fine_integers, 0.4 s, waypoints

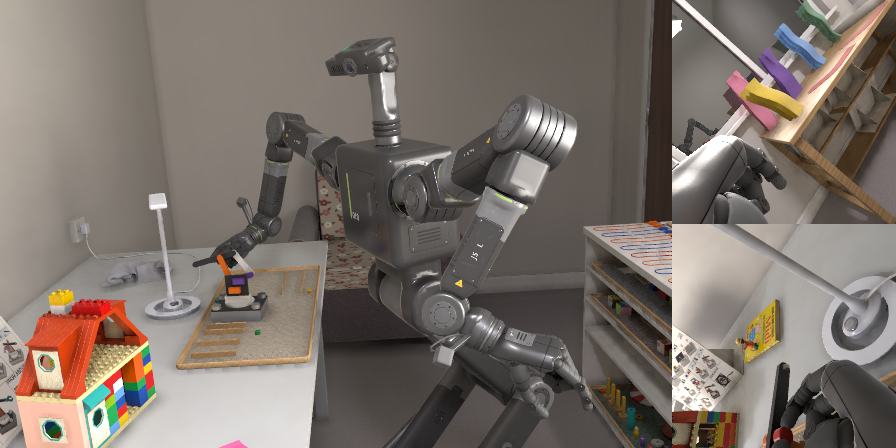R 322 -467 174, 47 88 -3, 76 -43 -49, 4, tips 17 33 107, 18 58 108, 6 45 63, -10 43 56, -22 42 50. L 46 622 170, -37 25 -89, 52 -74 -42, 35, tips 15 -12 124, 15 -81 125, 7 -44 74, -10 -41 66, -22 -39 60. Base. Camera 665 1323 696, -35 -90 -24, -92 38 -7
32208,-46745,17423,-16695,-4875,-11826,368,1701,3280,10692,1832,5796,10788,636,4501,6268,-1031,4279,5598,-2199,4176,5048,4622,62187,16986,-26025,-8775,3999,3514,1549,-1232,12413,1497,-8133,12530,656,-4359,7410,-1009,-4061,6561,-2171,-3890,5952,0,0,0

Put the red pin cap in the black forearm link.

32215,-46812,17617,-16698,-4872,-11826,0,1801,3780,10492,1958,5181,10453,635,4504,6259,-1067,4224,5585,-2125,4096,5097,4613,62191,16981,-26026,-8773,4006,3538,1538,-1242,12413,1494,-8121,12530,583,-4362,7338,-1011,-4064,6515,-2148,-3883,5952,-6,10,0
